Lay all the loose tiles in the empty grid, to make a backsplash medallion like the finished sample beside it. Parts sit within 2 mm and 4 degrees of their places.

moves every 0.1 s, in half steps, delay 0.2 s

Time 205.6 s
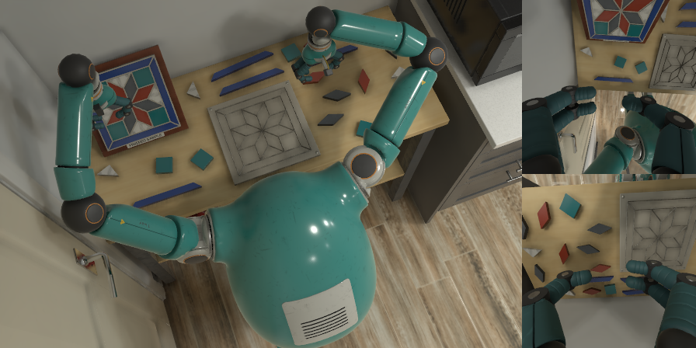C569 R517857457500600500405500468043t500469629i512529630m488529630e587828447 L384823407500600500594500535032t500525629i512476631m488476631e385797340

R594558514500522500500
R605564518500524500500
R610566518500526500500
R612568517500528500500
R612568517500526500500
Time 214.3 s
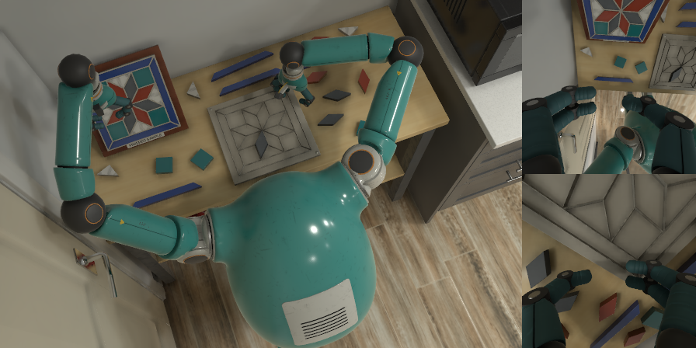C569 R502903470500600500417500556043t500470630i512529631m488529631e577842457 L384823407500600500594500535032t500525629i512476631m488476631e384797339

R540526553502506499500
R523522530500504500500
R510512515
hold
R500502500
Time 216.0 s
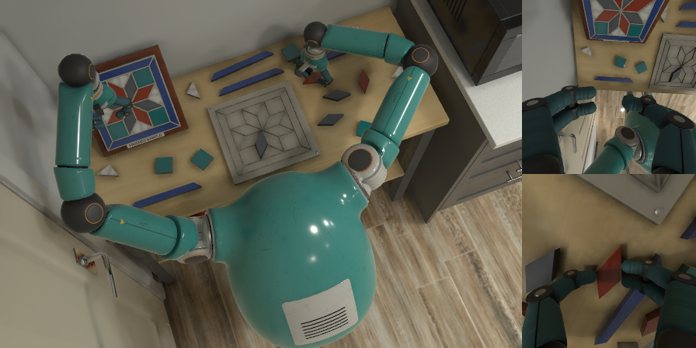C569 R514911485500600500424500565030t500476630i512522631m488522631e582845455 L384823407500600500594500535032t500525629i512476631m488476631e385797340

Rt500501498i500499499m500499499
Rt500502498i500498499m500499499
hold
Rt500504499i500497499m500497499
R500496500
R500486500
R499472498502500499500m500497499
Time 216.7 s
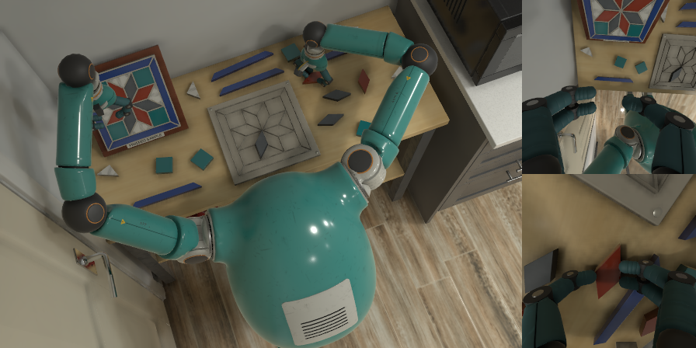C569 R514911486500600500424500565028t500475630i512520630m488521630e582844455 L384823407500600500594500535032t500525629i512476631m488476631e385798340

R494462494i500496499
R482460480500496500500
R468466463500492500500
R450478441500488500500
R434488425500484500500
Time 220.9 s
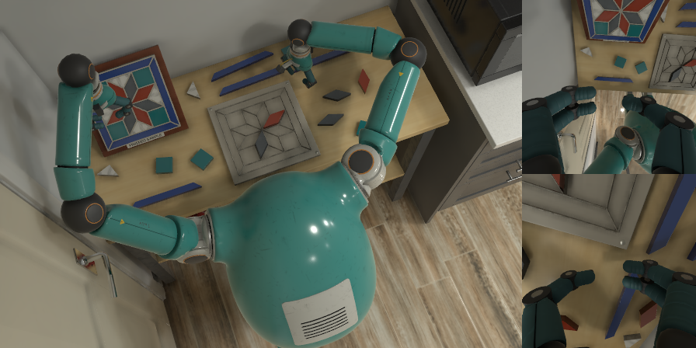C569 R507903487499600499444500583035t500474629i512525631m488525631e576842458 L384823407500600500594500535032t500525629i512476631m488476631e384797340

R533528553502520499500
R519522531502512499500
R509514513502506499500
R502506504
hold
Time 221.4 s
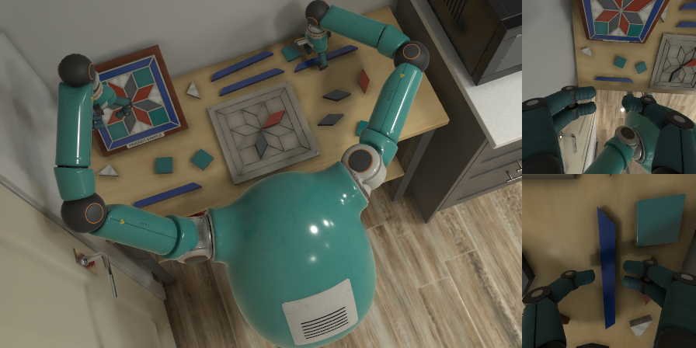C569 R517909502500600500462500593035t500474629i512525631m488525631e577845458 L384823407500600500594500535032t500525629i512476631m488476631e385797340

R500500500500500500500
hold
hold
R517504502t500505500i500495500m500495500
R535508506500502500500
R536508508i500495500m500495500
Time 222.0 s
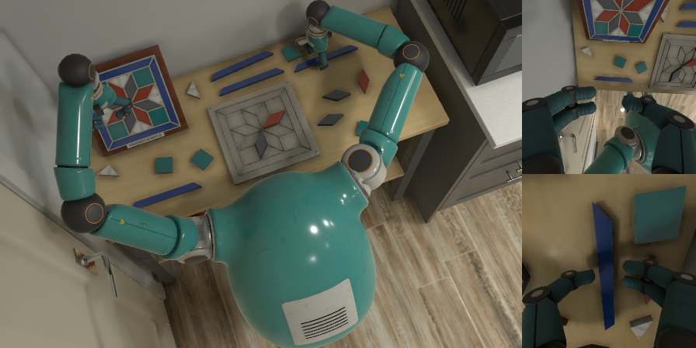C569 R518909503500600500463500593033t500474629i512525631m488524631e578845458 L384823407500600500594500535032t500525629i512476631m488476631e385797340

R524506507t500503500i500495500m500495500
R511502508i500495500m500495500
Rt500502500i500495500m500495500
R499500503t500503500i500495500m500495500
Rt500504500i500495500m500495500
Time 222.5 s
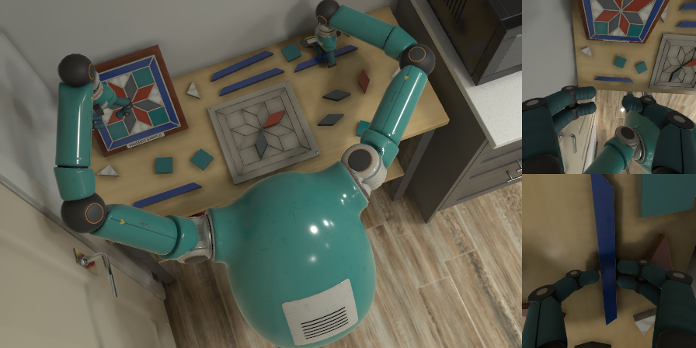C569 R524911505500600500463500593020t500480629i512517631m488517631e581846456 L384823407500600500594500535032t500525629i512476631m488476631e385797340

Rt500504500i500495500m500495500
Rt500499500i500495500m500495500
Rt500501499i500499499m500499499
Rt500503498i500498498m500498498
Rt500505497
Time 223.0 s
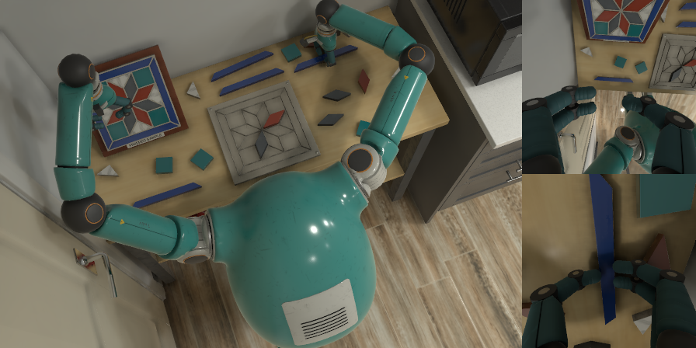C569 R524911505500600500463500593014t500481630i512512631m488512631e581846457 L384823407500600500594500535032t500525629i512476631m488476631e385797340

Rt500505498i500497499m500497499
hold
R500494500
R500486500i500496498
R496470497500498500500
R495458491500494500500
R488454477500482500500e503478494
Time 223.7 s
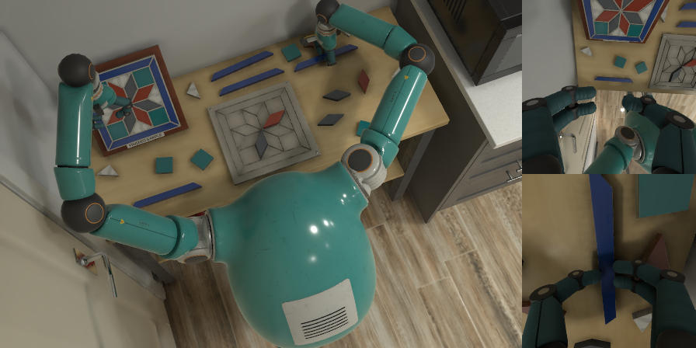C569 R524908504500600500463500593014t500482630i512513631m488513631e581845456 L384823407500600500594500535032t500525629i512476631m488476631e385797340

R480462459500466500500e505478493
R468474433500446500500e510482490
R459486413498430501500
R452494399498420501500
R448498392498414501500
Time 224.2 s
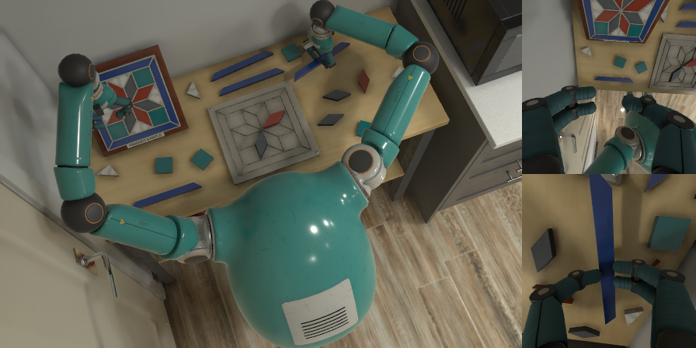C569 R517900491500600500431500572014t500482630i512513631m488513631e583841454 L384823407500600500594500535032t500525629i512476631m488476631e384797340

R447500390500412500500
R448500392498414501500e474492512
R451502397498418501500
R455506406498426501500
R466510425498440501500
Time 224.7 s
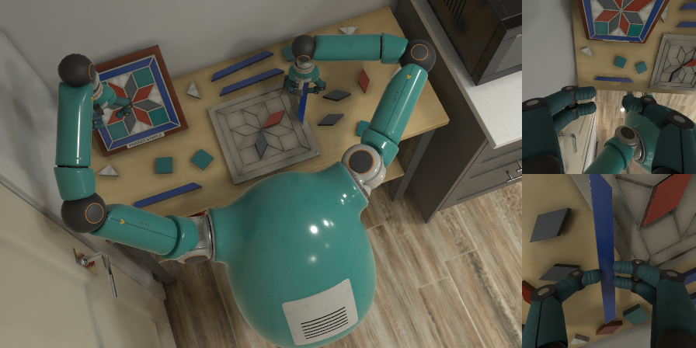C569 R504900462500600500400500501014t500482630i512513631m488513631e578840457 L384823407500600500594500535032t500525629i512476631m488476631e385797340

R475512445498458501500
R485510469498476501500
R492506486500488500500
R498502496500496500500
hold
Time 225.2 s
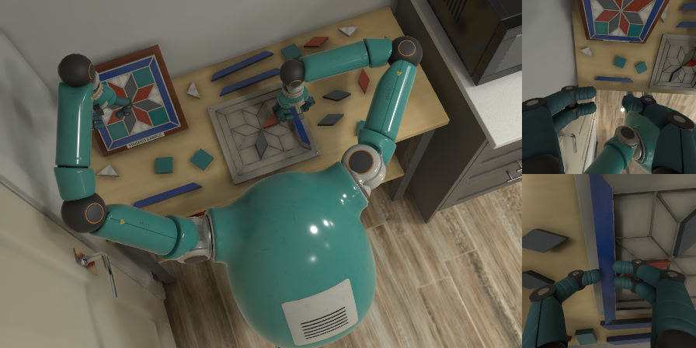C569 R498902449500600500406500466014t500482630i512513631m488513631e572841460 L384823407500600500594500535032t500525629i512476631m488476631e385797340

hold
hold
hold
R499514498
R499526498500502500500
R500524500
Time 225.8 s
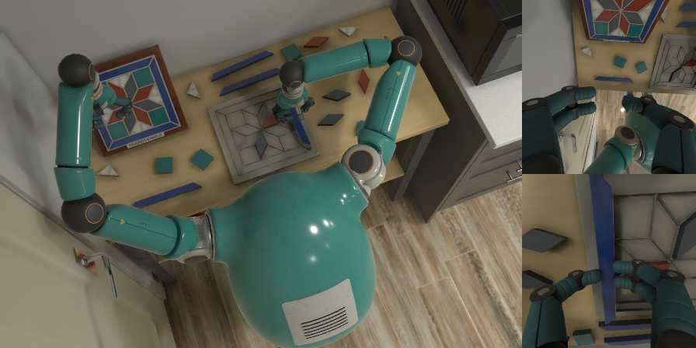C569 R497904449500600500406500466014t500482630i512513631m488513631e571842460 L384823407500600500594500535032t500525629i512476631m488476631e385797340

R500514500
R500508500
hold
hold
hold
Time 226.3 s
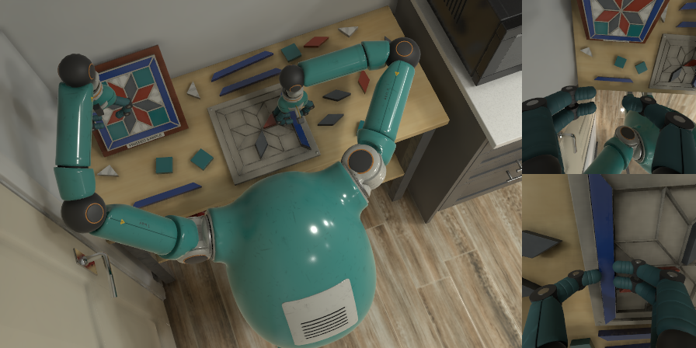C569 R497908449500600500406500467014t500482630i512513631m488513631e571844460 L384823407500600500594500535032t500525629i512476631m488476631e385797340

hold
R500500500t500502499i500498499m500498499
Rt500500499i500499500m500499500
R503492501t500498500i500502500m500502500
R509482504t500497500i500503500m500503500
R523478513t500494500i500508500m500508500
R542480523t500488500i500515499m500515499
R568486538500498500500i500514499m500514499e569486460
R590494549500496500500t500493501e586484444
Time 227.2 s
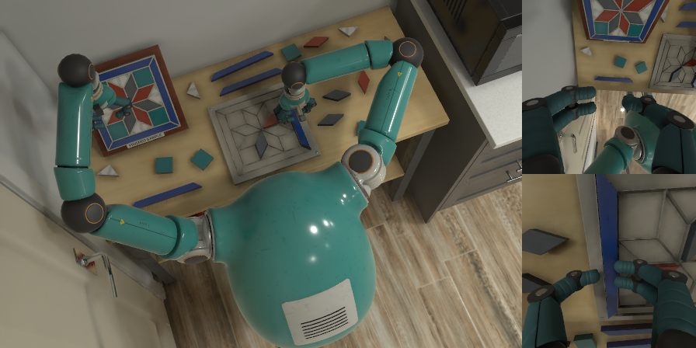C569 R501904451500600500406500466023t500477630i512517631m488517631e577842458 L384823407500600500594500535032t500525629i512476631m488476631e385797340

R604498557500496500500
R610500560500496500500
R611500562500496500500t500501499
R611502562500496500500
R605508559502496499500
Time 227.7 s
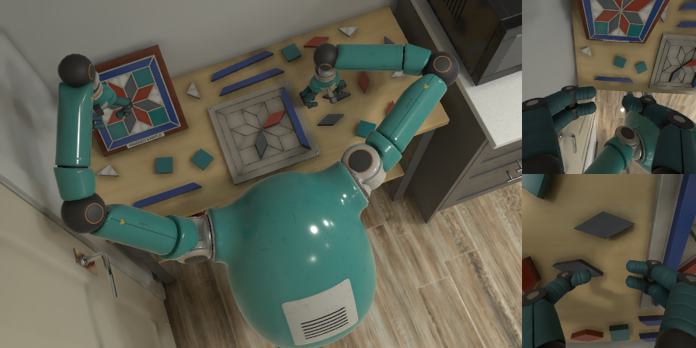C569 R527903465499600500407499464044t500469631i512529630m488529630e600839440 L384823407500600500594500535032t500525629i512476631m488476631e384797340

R597514552501496497500
R577524540501496497500
R555528529
R530522518
R514512508
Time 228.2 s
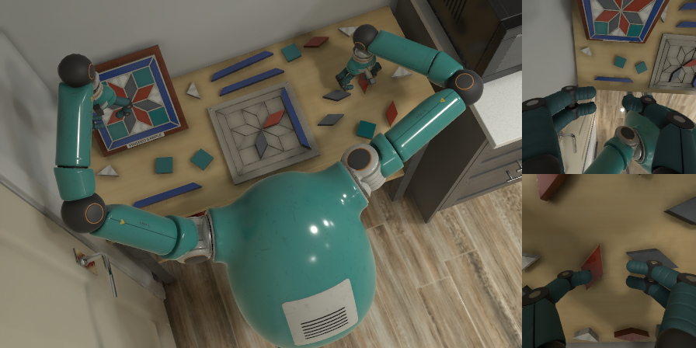C569 R551907479500600499408500460043t500470629i512530630m488530630e608839430 L384823407500600500594500535032t500525629i512476631m488476631e384797340

R504506503
R501502502
hold
hold
hold
R500508500501498502500t500506500i500495500m500495500
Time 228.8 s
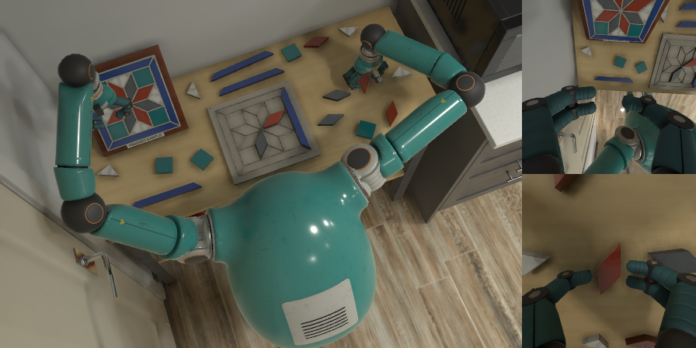C569 R554909480500600500408500460043t500470629i512530630m488530630e608839430 L384823407500600500594500535032t500525629i512476631m488476631e385797340

R500514500501496502500
R502512499m500495500
R500506500i500495500m500495500
R497502499t500502500i500495500m500495500
Ri500495500m500495500
Rt500498500i500495500m500498500
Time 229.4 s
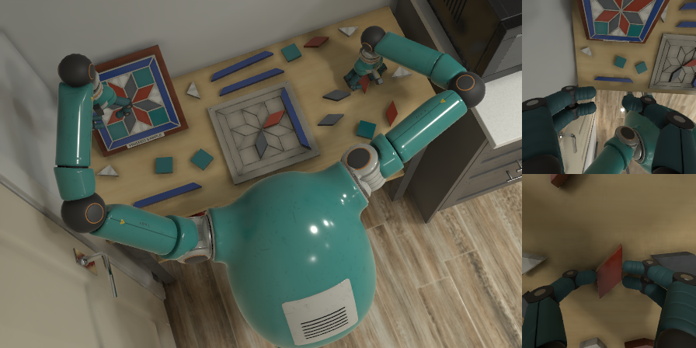C569 R554911481500600500409500459031t500475630i512524630m488523630e608839430 L384823407500600500594500535032t500525629i512476631m488476631e385797340

Rt500500499i500499500
Rt500502498i500499499m500499499
Rt500503498m500499499
Rt500504499i500498499m500497499
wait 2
R500494500
R500486500
R497472499500498500500
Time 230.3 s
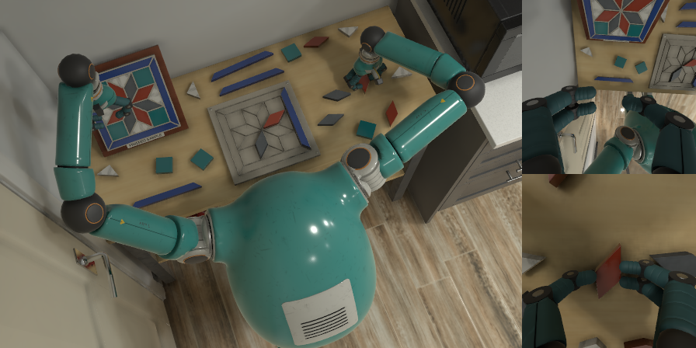C569 R554911480500600500409500459028t500476629i512521630m488521630e608839430 L384823407500600500594500535032t500525629i512476631m488476631e385797340

R493460495
R478460485500494500500
R461466474500488500500
R440478457499482498500
R420486446500478500500
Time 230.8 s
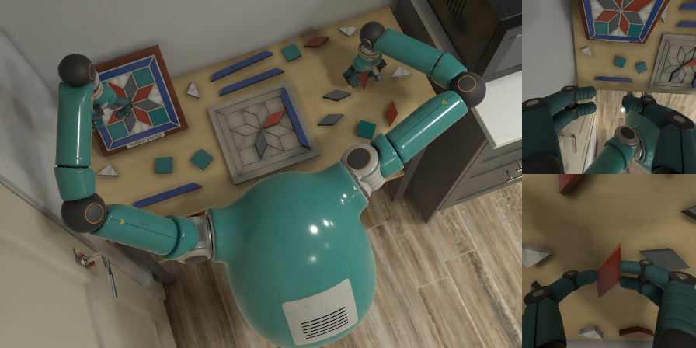C569 R551903478500600500410500456028t500476629i512521630m488521630e608838430 L384823407500600500594500535032t500525629i512476631m488476631e385797340

R408494436500474500500e469498540
R404498432498472501500e459498550
R401498431498472501500
R403500430498472501500
R401500431498472501500
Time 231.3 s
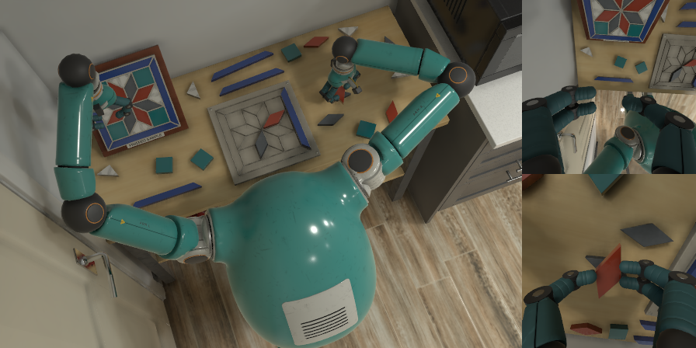C569 R528900462500600500423500437028t500476629i512521630m488521630e598838442 L384823407500600500594500535032t500525629i512476631m488476631e385797340

R401500431498472501500
R401500431500472500500
R403500430500472500500e384500559
R407502434498474501500e383494545
R416506441498476501500
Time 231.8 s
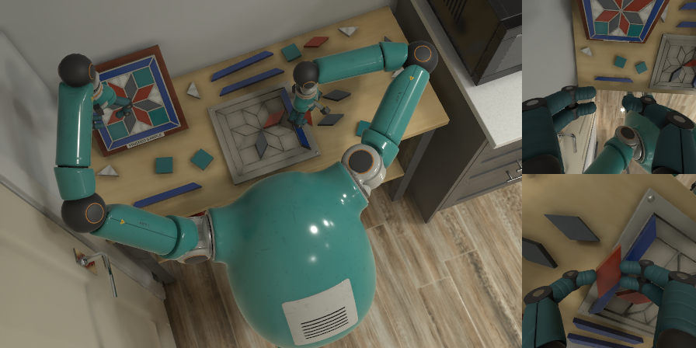C569 R502900443501600500442501419028t500476629i512521630m488521630e571840460 L384823407500600500594500535032t500525629i512476631m488476631e385797340

R434510454498480501500
R452512467499486503500
R472510481499492503500
R488506491
R496502497
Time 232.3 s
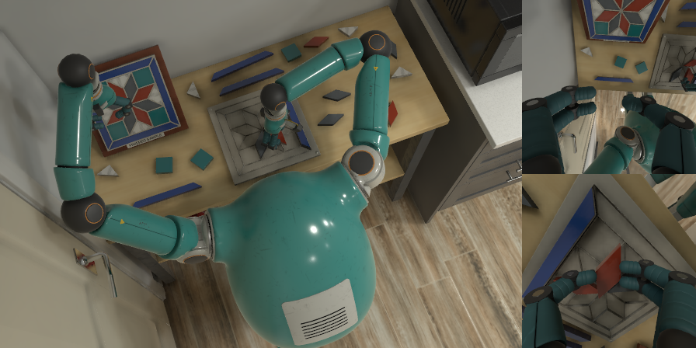C569 R484903430500600500457500410028t500476629i512521630m488521630e549841465 L384823407500600500594500535032t500525629i512476631m488476631e385797340

hold
hold
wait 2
R501506502
R502512504500502500500
R501516502
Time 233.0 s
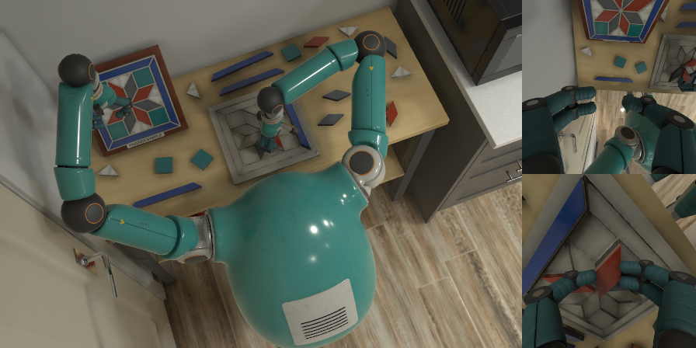C569 R483904430500600500458500409028t500476629i512521630m488521630e549842465 L384823407500600500594500535032t500525629i512476631m488476631e385797340

R500516500
R500514500
R500508500
R500504500
hold
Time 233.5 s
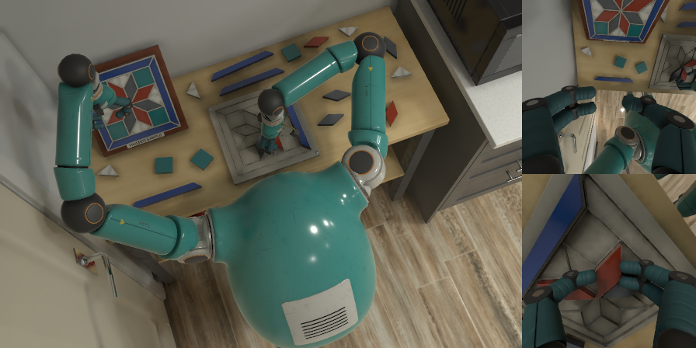C569 R483907430500600500457500410028t500476629i512521630m488521630e549844466 L384823407500600500594500535032t500525629i512476631m488476631e385797340

hold
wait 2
R500500500502500499500t500502500i500499500m500498500
Rt500501500i500499500m500499500
R501492502t500498500i500502500m500502500
R506484506t500497500i500503500m500503500
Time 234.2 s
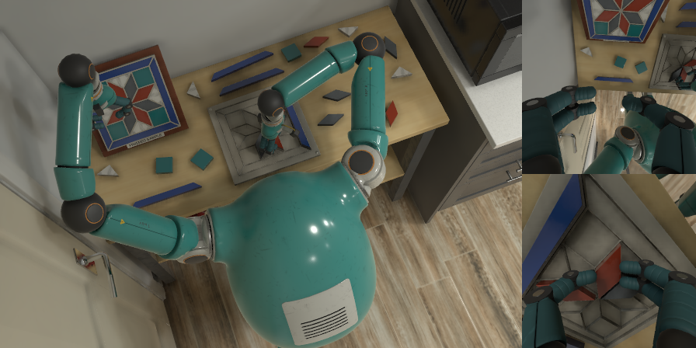C569 R483907430500600500457500410028t500476630i512521630m488521631e548844466 L384823407500600500594500535032t500525629i512476631m488476631e385797340

R520480516500498500500t500495500i500505500m500506500
R537480530t500495500i500507500m500507500
R558486548500496500500
R575494562500492500500e607492471
R587498571500490500500
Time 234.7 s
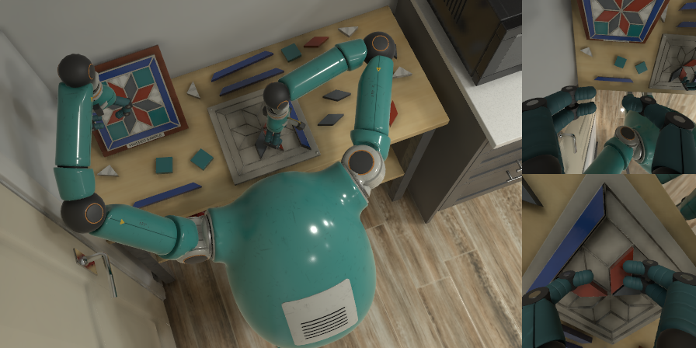C569 R490903437500600500459500409040t500470630i512527630m488528631e560842464 L384823407500600500594500535032t500525629i512476631m488476631e384797340

R593500575500490500500
R594500576500492500500
R594502576500492500500
R589508572502490499500
R579514566502492499500
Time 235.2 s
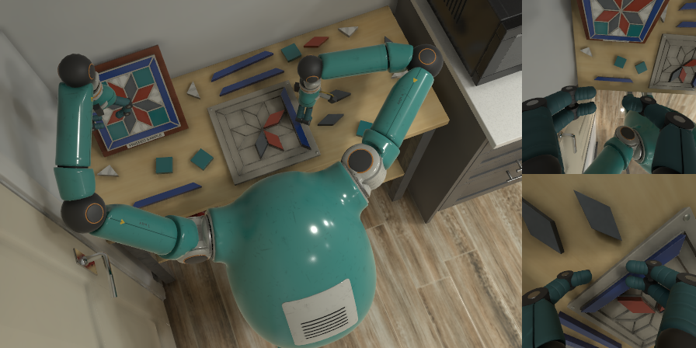C569 R515903457500600500466499406043t500469630i512529630m488529631e589842450 L384823407500600500594500535032t500525629i512476631m488476631e384797340

R563522552502494499500
R545528537502494499500
R528524521
R513514511
R503506505500500500500
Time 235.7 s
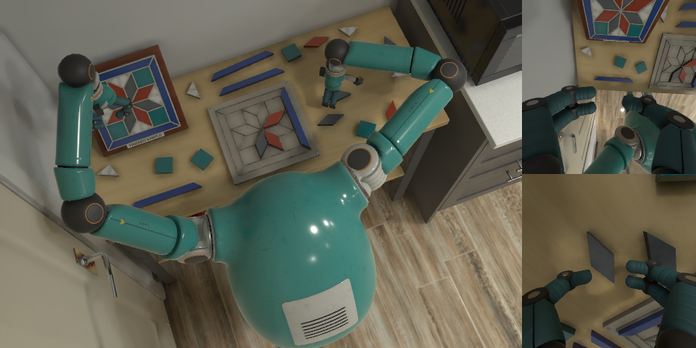C569 R530908469500600500472500404043t500469630i512529630m488529631e599842442 L384823407500600500594500535032t500525629i512476631m488476631e385797340

R500500500
R499500498
hold
hold
R500506500500502500500t500508500i500495500m500495500
R503512501500504500500
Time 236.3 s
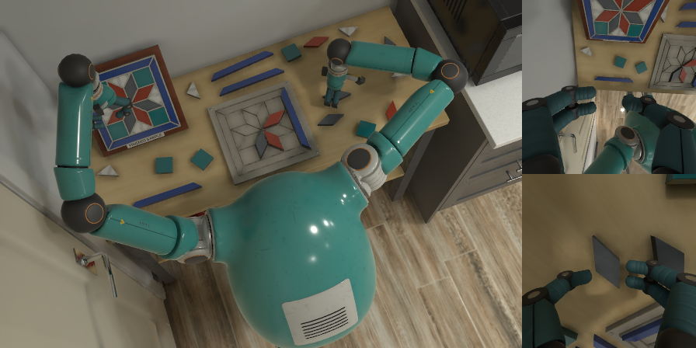C569 R531909470500600500472500404043t500469630i512529630m488529631e599842442 L384823407500600500594500535032t500525629i512476631m488476631e385797340

R503512501i500495500m500495500
R500506500i500495500m500495500
R499502498t500496500i500495500m500495500
R498500496i500495500m500495500
Ri500495500m500501500
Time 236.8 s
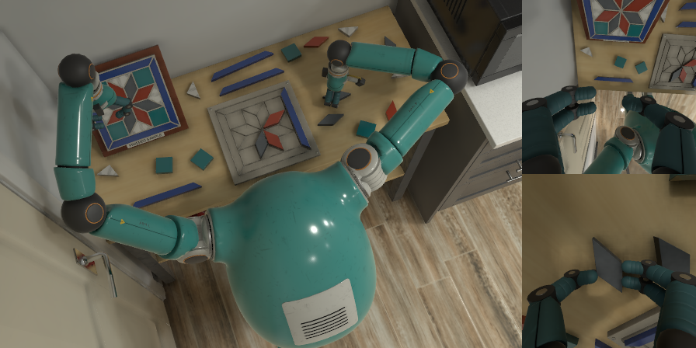C569 R531911470500600500470500405029t500476630i512522630m488522631e599843442 L384823407500600500594500535032t500525629i512476631m488476631e385797340

Ri500495500m500502500
Ri500495500
Ri500498500
Rt500505499m500497499
Rt500507498i500499499m500496499
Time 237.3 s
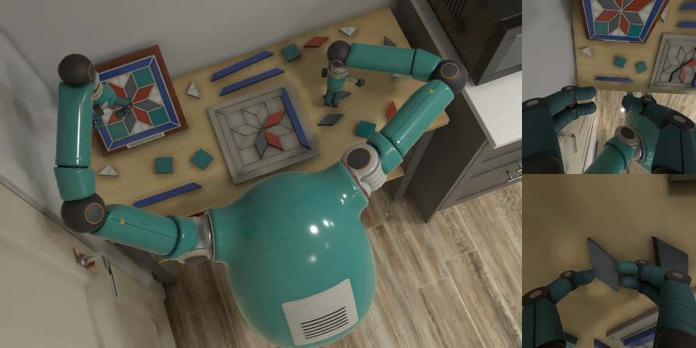C569 R531911469500600500470500405031t500472630i512517631m488522631e599843442 L384823407500600500594500535032t500525629i512476631m488476631e385797340

hold
Ri500496498
hold
hold
R500496500
R500488500
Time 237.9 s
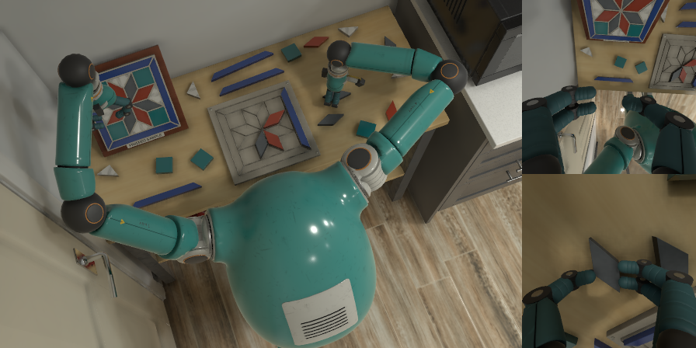C569 R531911469500600500470500405028t500474630i512519631m488519630e599843442 L384823407500600500594500535032t500525629i512476631m488476631e385797340

R497472499
R492460498
R475460491e485484510
R456468483500502500500
R428478473500504500500
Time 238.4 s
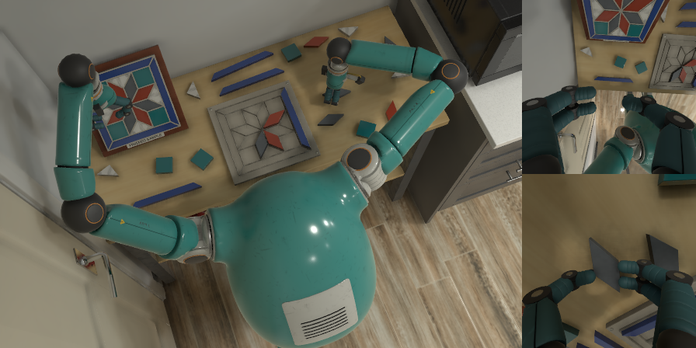C569 R529905469500600500470500405028t500474630i512519631m488520630e598841442 L384823407500600500594500535032t500525629i512476631m488476631e385797340

R407488464497506499500
R393494458499506498500
R386498455500506500500
R384500454500506500500e389500556
R384500454500506500500
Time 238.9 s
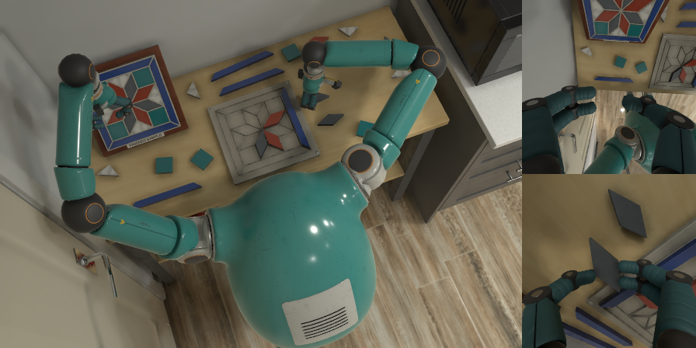C569 R507901460501600500466500406028t500474630i512519631m488520630e578842457 L384823407500600500594500535032t500525629i512476631m488476631e385797340

R385500456500506500500
R385500456499506503500
R390502457499506503500
R401506461500506500500e391502505
R422510470500504500500e415500499
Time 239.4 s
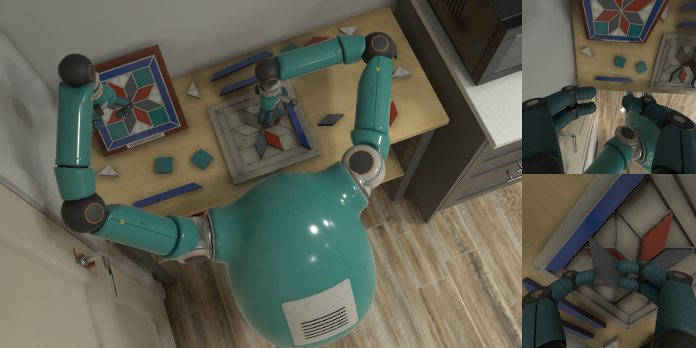C569 R476901448500600500461500408028t500474630i512519631m488520630e545843466 L384823407500600500594500535032t500525629i512476631m488476631e385797340

R445512478501502502500e441502496
R468510488e469504497
R485506494
R495502498
hold
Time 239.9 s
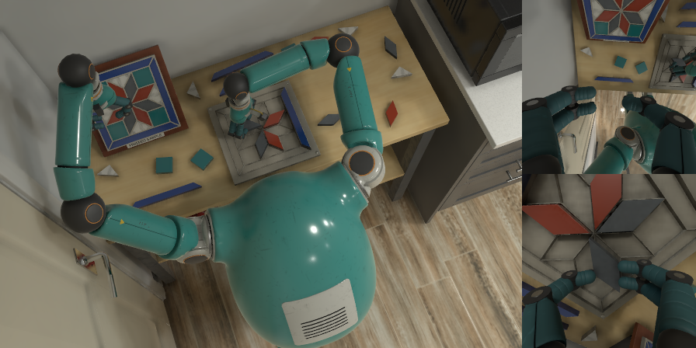C569 R460903441500600500458500409028t500474630i512519631m488520630e530843465 L384823407500600500594500535032t500525629i512476631m488476631e384797340

hold
hold
hold
R502512499500504500500
R502522499500506500500
R502522499
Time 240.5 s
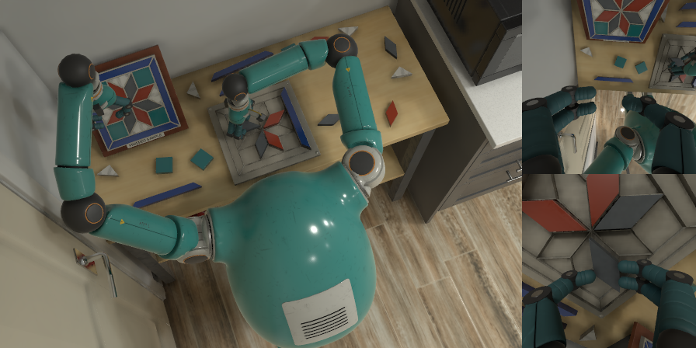C569 R460904441500600500457500410028t500474630i512519631m488520630e530844465 L384823407500600500594500535032t500525629i512476631m488476631e384797340

R502514499
Ri500494497
R500502500
hold
hold
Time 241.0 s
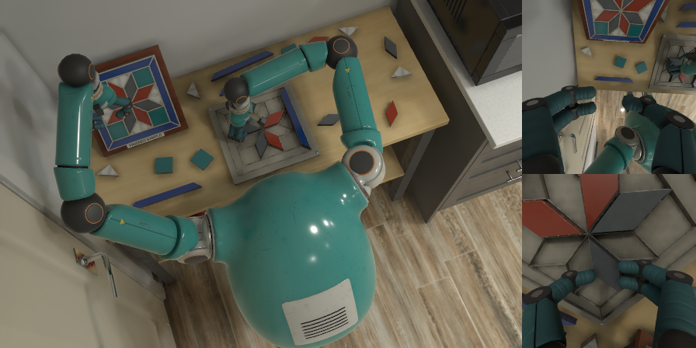C569 R460908441500600500456500410028t500474630i512519631m488520630e530846465 L384823407500600500594500535032t500525629i512476631m488476631e384797340

hold
R500500500t500502499i500497498
R500498500t500500499i500499500m500499500
R497486504500502500500t500498500i500502500m500502500
R493470508500504500500t500497500i500503500m500503500
R482460521500512500500t500494500i500509500m500508500
R470462537500520500500t500490504i500516505m500515506
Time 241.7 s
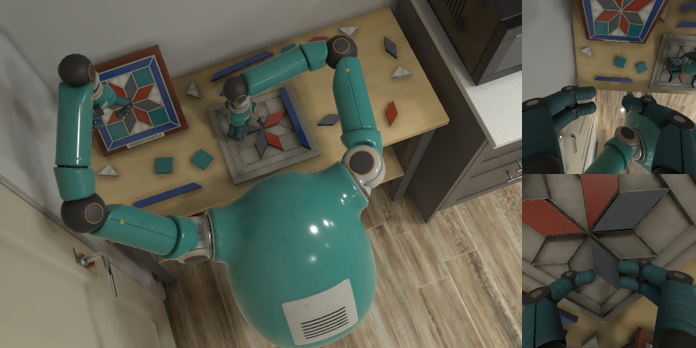C569 R459905442500600500455500411031t500473630i512520631m488521630e530845465 L384823407500600500594500535032t500525629i512476631m488476631e384797340

R451474561500532500500t500487512i500519514m500518515
R435488581500542500500t500476515i500521513m500521514e450494488
R424498594500548500500t500474511i500526510m500526510e434498484
R421500598502550499500t500477505i500523504m500524504e424504478
R425508593502548499500t500485501e418512472
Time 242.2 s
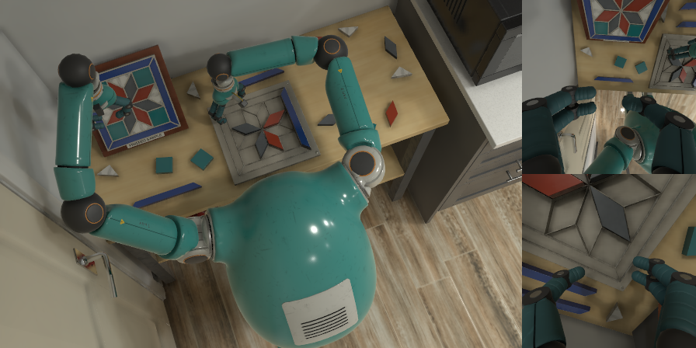C569 R445898459500600499429499429082t500448644i512547645m488547645e520842462 L384823407500600500594500535032t500525629i512476631m488476631e385797340

R431514586503544501500t500491500i500511500m500511500
R444522569503536501500
R460528552503526501500
R474524532503516501500
R486514517503508501500m500501500
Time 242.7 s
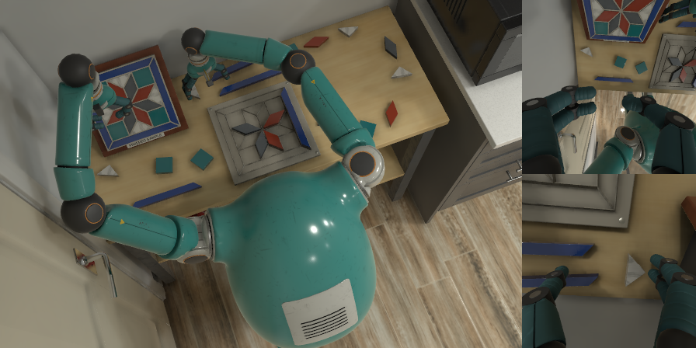C569 R429903479500600499409500459118t500431646i512567647m488566647e499847453 L384823407500600500594500535032t500525629i512476631m488476631e384797340

hold
R498502501
hold
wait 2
R502506499
R501512497
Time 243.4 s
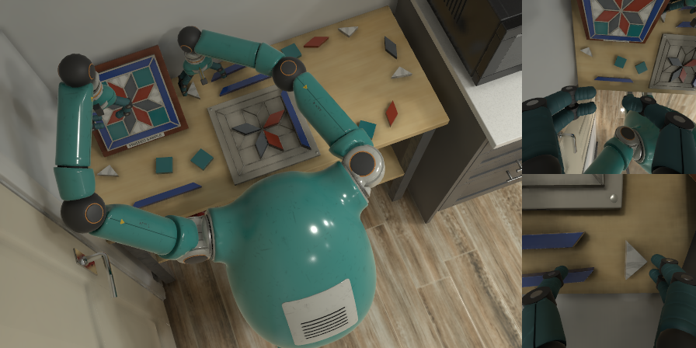C569 R427904481500600500407500462119t500431646i512567647m488567647e496849451 L384823407500600500594500535032t500525629i512476631m488476631e384797340

R501516497
R501518497
R502512499
R504506500
R511502503
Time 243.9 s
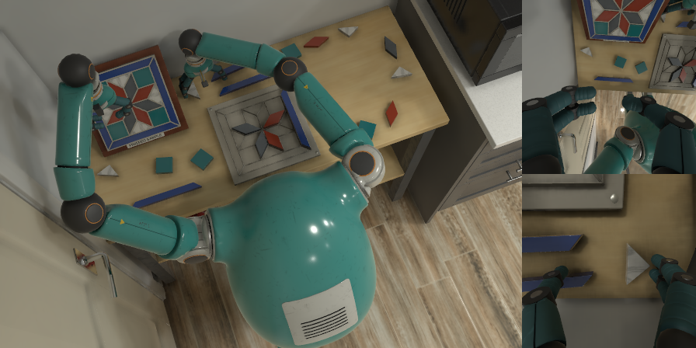C569 R427908480500600500407500462119t500431646i512567647m488567647e497851452 L384823407500600500594500535032t500525629i512476631m488476631e384797340

R517500507
R524500510
R529500511
R532500512
R532500512e532492517
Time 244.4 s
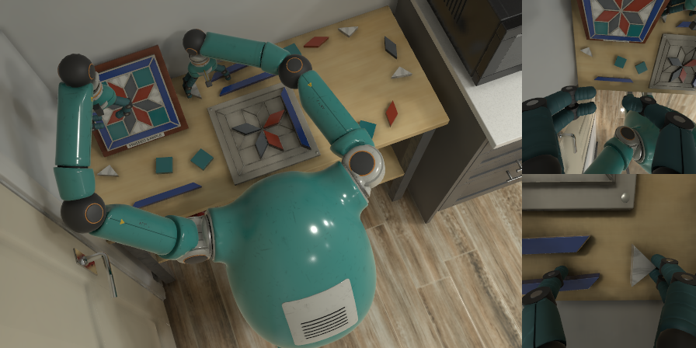C569 R431908482500600500407500462119t500431646i512567647m488568647e502851456 L384823407500600500594500535032t500525629i512476631m488476631e384797339

R528500510
R523500508
R512500505
hold
R492500498
